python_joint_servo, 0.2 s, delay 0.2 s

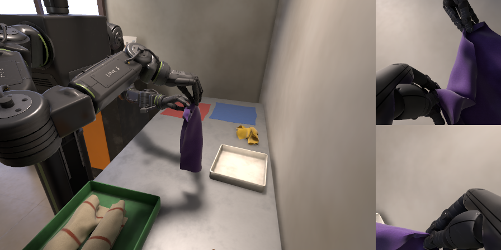R joints 71 42 -74 130 26 -70 65, 503 -34 1151, 39 18 -90, 82 38 43, 0, tips 14 32 106, 18 42 105, 5 40 106, -11 39 102, -23 39 92. L joints -12 28 -31 129 -61 -28 79, 448 89 1043, 81 -27 -52, -52 6 -85, 0, tips 16 -60 95, 18 -71 108, 4 -31 101, -10 -55 102, -24 -56 92. Torso joints 830. Base. Camera 627 -607 1383, -21 85 -48, 97 26 3
right.servo_j([1.237, 0.740, -1.288, 2.270, 0.460, -1.214, 1.127])
right.gripper.move(0.000)
right.move_thumb(0.014, 0.032, 0.106)
right.move_index(0.018, 0.042, 0.105)
right.move_middle(0.005, 0.040, 0.106)
right.move_ring(-0.011, 0.039, 0.102)
right.move_little(-0.023, 0.039, 0.092)
left.servo_j([-0.213, 0.496, -0.548, 2.260, -1.067, -0.495, 1.381])
left.gripper.move(0.000)
left.move_thumb(0.016, -0.060, 0.095)
left.move_index(0.018, -0.071, 0.108)
left.move_middle(0.004, -0.031, 0.101)
left.move_ring(-0.010, -0.055, 0.102)
left.move_little(-0.024, -0.056, 0.092)
torso.move(0.830)
base.move(0.000, 0.000, 0.000)

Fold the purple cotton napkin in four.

right.servo_j([1.160, 0.791, -1.317, 2.309, 0.387, -1.187, 1.141])
right.move_thumb(0.016, 0.064, 0.092)
right.move_index(0.016, 0.026, 0.098)
right.move_middle(0.004, 0.032, 0.101)
right.move_little(-0.023, 0.040, 0.092)
left.servo_j([0.073, 0.889, -0.630, 2.427, -0.320, -0.778, 1.073])
left.move_thumb(0.015, -0.063, 0.094)
left.move_index(0.018, -0.069, 0.107)
left.move_middle(0.004, -0.030, 0.101)
left.move_little(-0.023, -0.056, 0.092)
